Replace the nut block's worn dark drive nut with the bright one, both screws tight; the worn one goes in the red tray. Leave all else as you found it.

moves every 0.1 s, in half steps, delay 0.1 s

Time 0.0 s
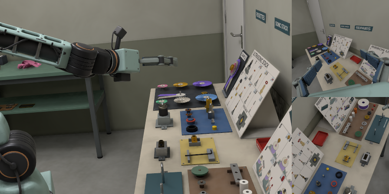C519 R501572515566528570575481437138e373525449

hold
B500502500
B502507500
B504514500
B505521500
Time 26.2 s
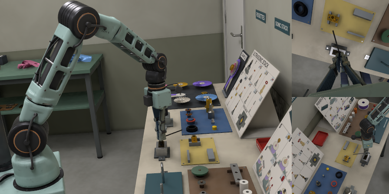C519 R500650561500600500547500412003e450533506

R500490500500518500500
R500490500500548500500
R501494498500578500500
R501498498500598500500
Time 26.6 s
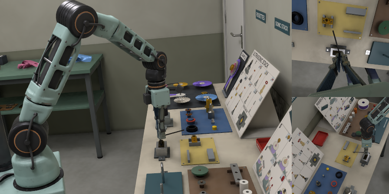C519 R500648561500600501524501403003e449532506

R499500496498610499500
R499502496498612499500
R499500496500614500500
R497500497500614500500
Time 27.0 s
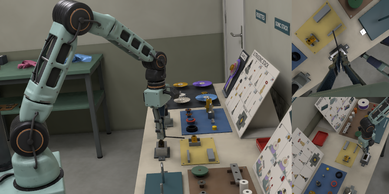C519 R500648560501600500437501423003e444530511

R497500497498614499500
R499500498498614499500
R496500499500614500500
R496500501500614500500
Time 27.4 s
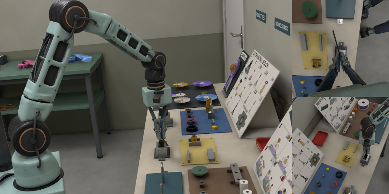C519 R499648560501600500401501487003e442530514

R496500501500616500500
R496500501500616500500
R496500501500616500500
R498500501498614499500
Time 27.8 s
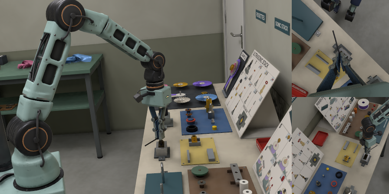C519 R498648560500600500426500567003e439530517

R498500501498614499500
R499500504500616500500e484502524
R499500504500614500500
R501500504500612500500
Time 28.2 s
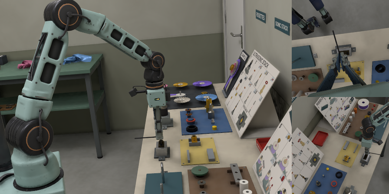C519 R498648560500600500504500600003e436530522

R501500502500612500500
R501500502500614500500
R501500504498614499500
R501500504498614499500
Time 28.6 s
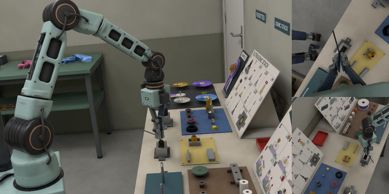C519 R498648561500600500578500563003e433531526

R503500503501608498500
R504502501501590498500
R502504499500566500500
R502502501500534500500
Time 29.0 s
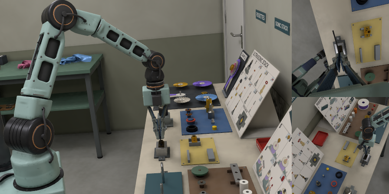C519 R499648562500600501600500495003e431532530

R500500500500510500500
hold
R500500500500500500500
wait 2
R500502500
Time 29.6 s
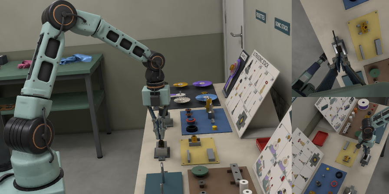C519 R499648562500600501599500485003e431532531

R500506500
R500508500500496500500
R500506500500474500500
R498502499500446500500
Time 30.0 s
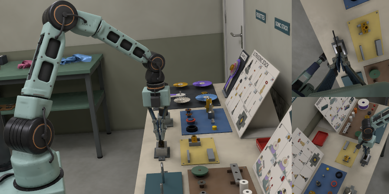C519 R499650562501600500599500489003e431532532

R496500499500418500500
R497500497499398502500
R497500497499392502500
R497500495501390502500
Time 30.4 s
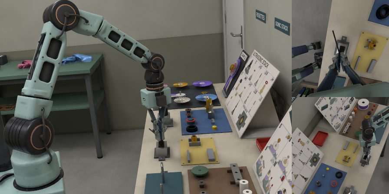C519 R498650561500600500586500552003e433531528

R497500495502388501500
R499500496500386500500
R499500496500388500500
R501500496499388502500
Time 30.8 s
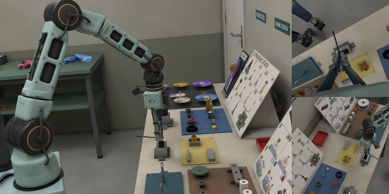C519 R498650561501600500518500598003e435530523

R501500496499388502500
R503500497500388500500
R503500497500390500500
R505500497500388500500
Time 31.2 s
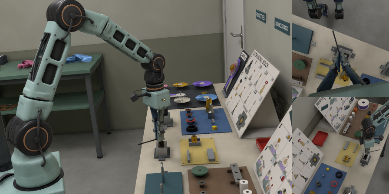C519 R498650560500600500439500579003e439530519

R504500499500390500500e509500490
R504500499501390498500
R504500499501388498500
R504500501500386500500
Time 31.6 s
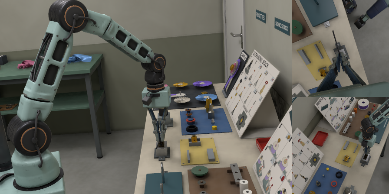C519 R499650560501600500400501507003e441530516

R504500501500388500500
R503500503500388500500
R503500503502390501500
R503500505502388501500
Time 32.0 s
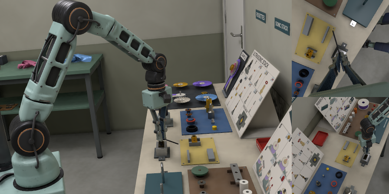C519 R500650560500600500428500430003e445531512

R501500504502388499500
R501500504501388498500
R499500504502390501500
R499500504502392501500
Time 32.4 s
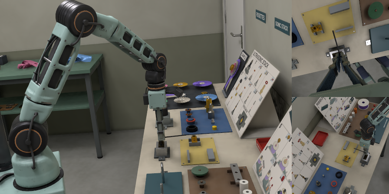C519 R500650561501600500505500400003e448532508

R499500504502412501500
R499500502500436500500
R499500502500466500500
R500500500502490501500
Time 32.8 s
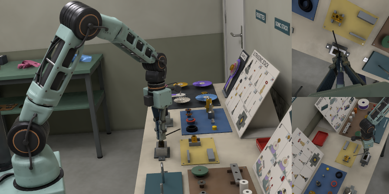C519 R500650561500600500559500419003e452533504

hold
hold
R500494500500506500500
R500490500498516499500
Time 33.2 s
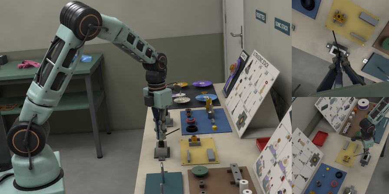C519 R500650561500600501560501420003e452533503

R500490500498546499500
R501496498500578500500
R501500496500598500500
R501500496498608499500
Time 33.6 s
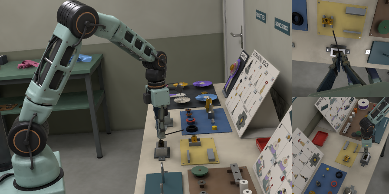C519 R500648561500600501511501401003e449532506

R499500498498612499500
R499500498500614500500
R499500496500612500500
R499498496498614499500
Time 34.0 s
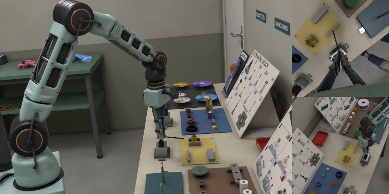C519 R500648560500600501441501420003e446531509

R497500497498614499500
R496500499500616500500
R498500499500614500500
R496500499498614499500
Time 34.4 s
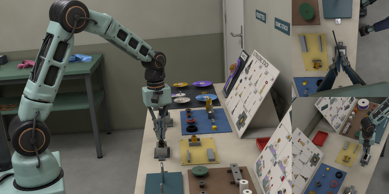C519 R499648560501600500400501493003e442530513

R496500501498614499500
R496500501500614500500
R498500501500612500500
R498500501500614500500e482500524
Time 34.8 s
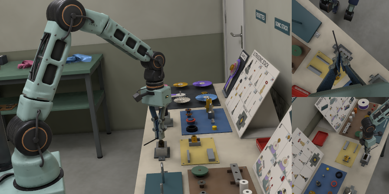C519 R498648560500600500429500570003e439529517

R497500503500616500500
R497500503498616499500
R499500504498616499500
R501500504500614500500
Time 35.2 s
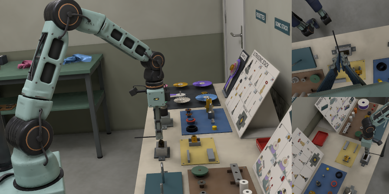C519 R498648560500600500508500600003e436530522

R501500502501614498500
R501500502500614500500
R501500502500614500500
R503500503498610499500
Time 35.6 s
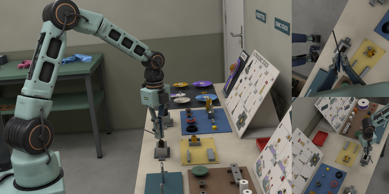C519 R498648561500600500581500559003e434530526

R501502502498590499500
R501502502500564500500
R502502501501534498500
R502500499501510498500
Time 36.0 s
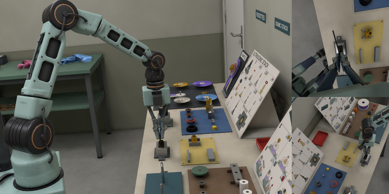C519 R499648562500600500600500503003e432531530

R501500498500502500500
hold
hold
R499502502
R499504502
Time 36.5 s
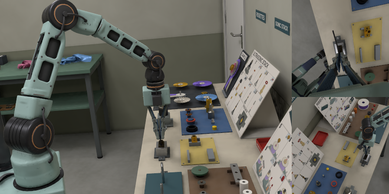C519 R499648561500600500600500501003e432531530

R499506502
R500506500500496500500
R498506499500474500500
R498504499500446500500
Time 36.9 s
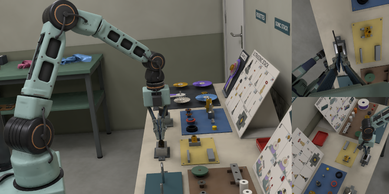C519 R499649562500600500600500502003e432532530

R497500497502418501500
R497500497501400502500
R497500497499392502500
R497500495499390502500
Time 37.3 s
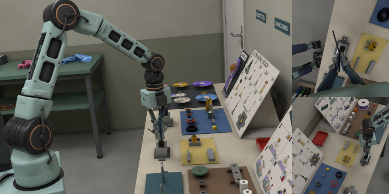C519 R498650561501600501583499555003e434531527

R499500496500390500500
R499500496500390500500
R501500496499392502500
R501500496499394502500
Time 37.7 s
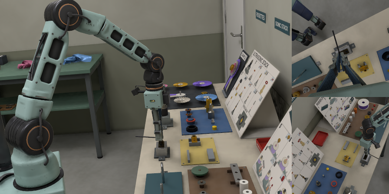C519 R498650560501600500505500600003e437530521

R503500497500390500500
R503500497500390500500
R503500497500390500500
R505500497500392500500
